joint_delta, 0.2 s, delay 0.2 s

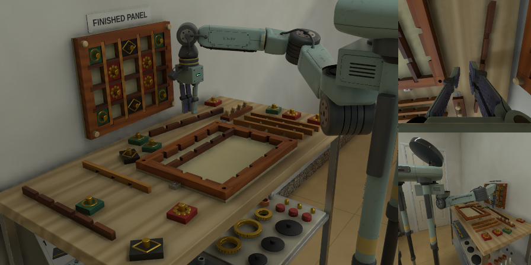R joints 53 105 -85 87 -75 96 -45, 771 -70 80, -1 1 -100, 99 -15 -1, 20. Torso joints 619. Base. Camera -95 995 548, 57 -73 -38, -79 -61 -3

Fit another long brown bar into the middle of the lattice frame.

R467483472383471497434500 B500500500
